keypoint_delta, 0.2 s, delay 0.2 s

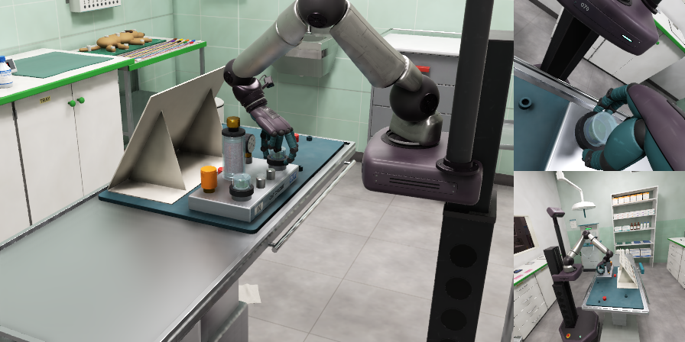R 56 550 1469, 0 100 1, 82 1 -57, 50, tips 14 14 124, 24 79 125, 6 79 125, -10 43 57, -22 42 51. Base. Camera 635, 0 37 93, 100 0 0

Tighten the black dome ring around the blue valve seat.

R500500502483501483516501516t500495500i500505500m500505500r500500500l500499501 B500500500
